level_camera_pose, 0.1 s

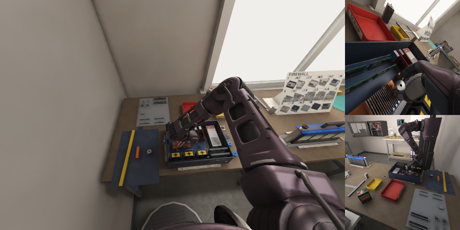R 96 605 345, 0 100 0, 90 0 43, 22, tips 12 20 105, 20 55 105, 5 55 105, -8 35 47, -18 35 43. Base. Head -12 48. Camera 664, 0 74 67, 100 0 0
R524651336500600500590500543022t500500500i500500500m500500500r500500500l500500500 B500500500 E500500

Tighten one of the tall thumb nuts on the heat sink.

R524651336500600500560500580030t500497500i500504500m500506500r500500503l500500502
